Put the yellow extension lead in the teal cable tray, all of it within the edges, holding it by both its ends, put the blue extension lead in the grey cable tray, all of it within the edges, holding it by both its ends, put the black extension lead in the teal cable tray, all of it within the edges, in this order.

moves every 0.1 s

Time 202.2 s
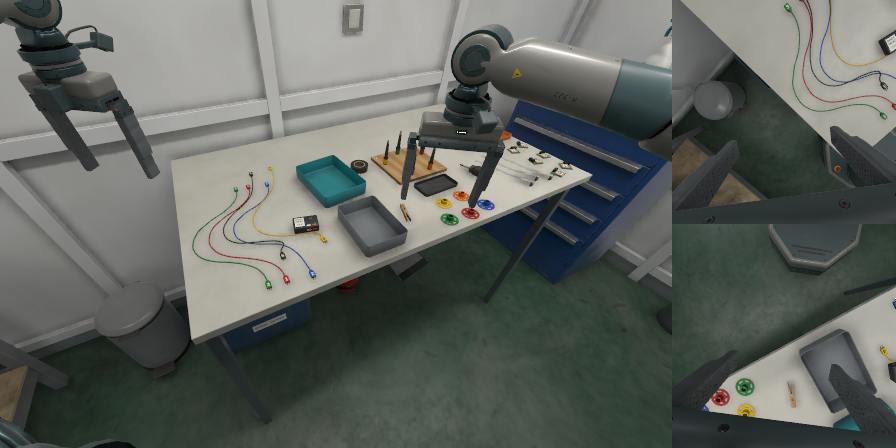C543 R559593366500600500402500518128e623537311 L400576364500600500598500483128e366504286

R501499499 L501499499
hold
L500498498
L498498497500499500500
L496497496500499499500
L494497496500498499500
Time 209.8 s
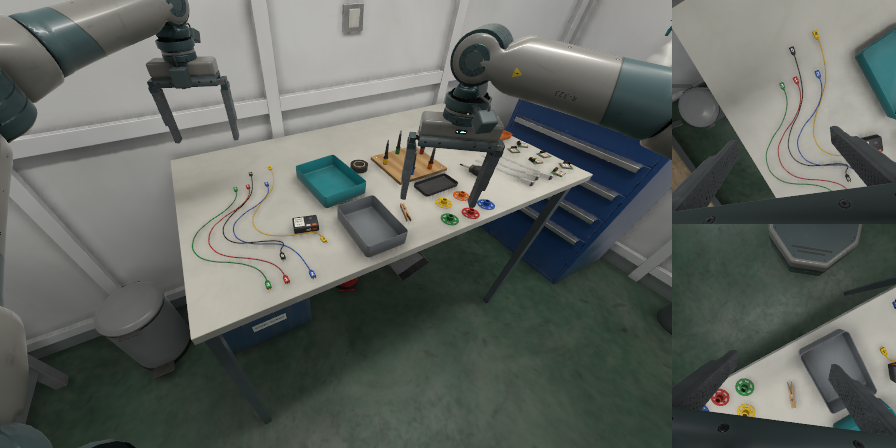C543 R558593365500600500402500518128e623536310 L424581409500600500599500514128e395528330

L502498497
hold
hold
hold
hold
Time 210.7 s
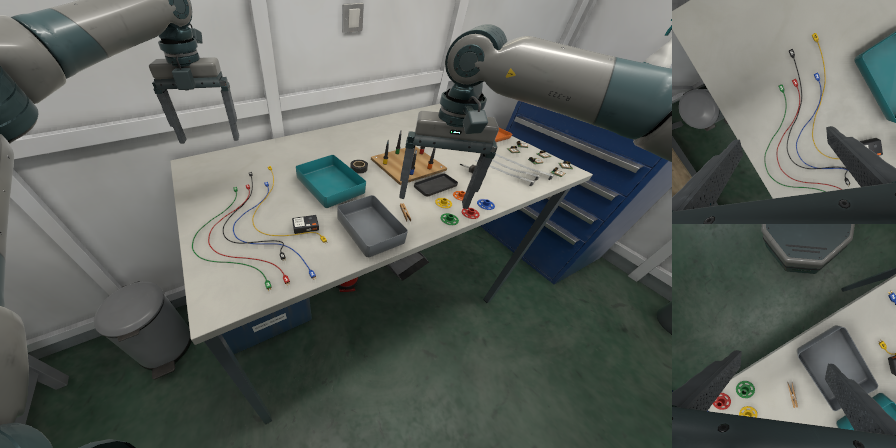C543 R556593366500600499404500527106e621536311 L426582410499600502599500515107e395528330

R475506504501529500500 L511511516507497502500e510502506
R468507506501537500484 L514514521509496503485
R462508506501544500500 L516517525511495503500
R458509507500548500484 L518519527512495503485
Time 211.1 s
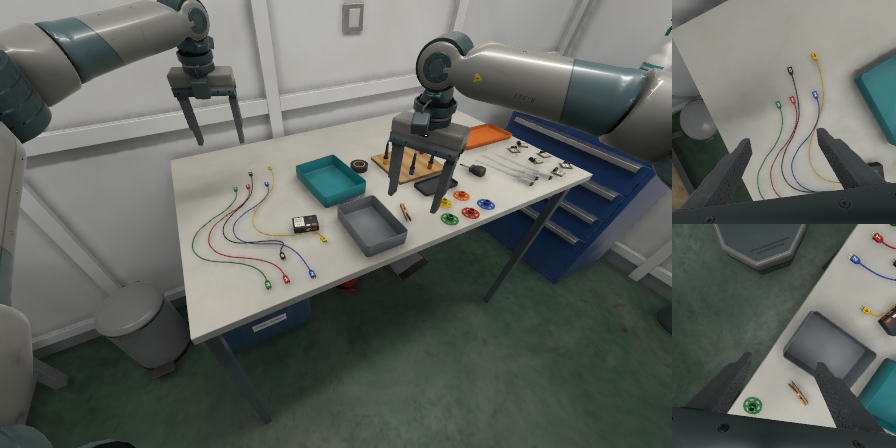C543 R545596368500600500424500565075e613536315 L430587418495599512598502520078e398529332

R456511508500550500500 L519520529513495503500
R455511508501551501484 L519520529513495503485
R455511508501552501500 L520520529513495502500
R455510508501552501484 L520520529513495502485
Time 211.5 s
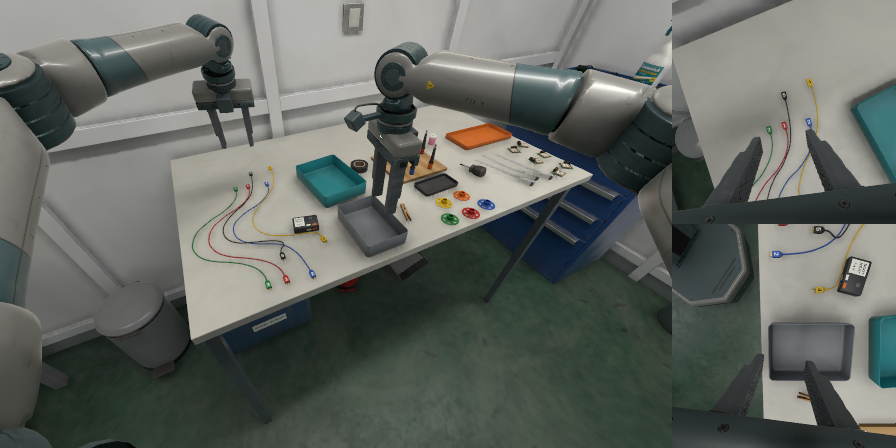C543 R531599370500600500468500595057e601537321 L435594427491597524597502525061e402533335

R455510508501552500500 L519520529513495502500e519511511
R454511508501552500485 L519520530513495502486e522511512
R455512508501552500500 L519521530514495502500
R456514508501552500495 L520522530514495502495
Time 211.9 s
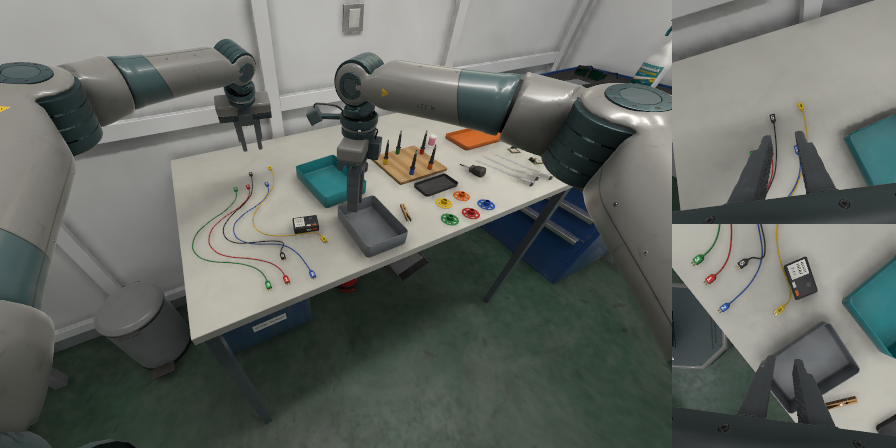C543 R514604374500600499535501594020e585537324 L442602439486591539595500532027e408536338

R458519508501549500500 L520527530513494501500
R460523507501545501500 L519531529512494500500
R466526506501538501500 L517532526511494499500
R473525504501530500500 L515529522509494499500
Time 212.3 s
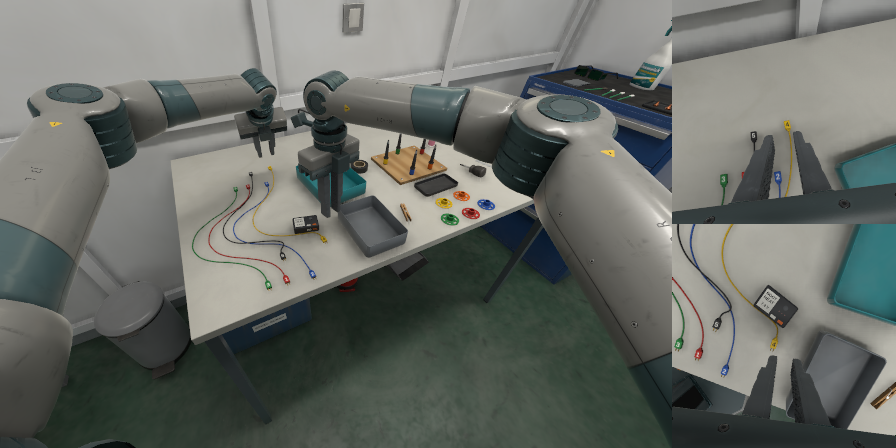C544 R500612376500600499577500564020e571541326 L448613449483585549592496539027e416543342

R481519502501521500500 L511522515507495499500
R488513501501514500500 L508515509
L504507504503499500500
R498502499
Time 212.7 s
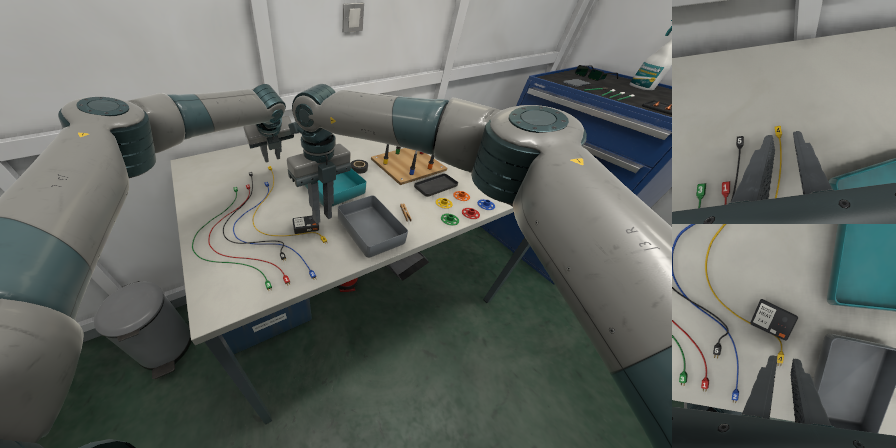C544 R496617377500600500586500550020e565544327 L450619453481583553591494542027e421548344

hold
L500498498
Le505499501
hold
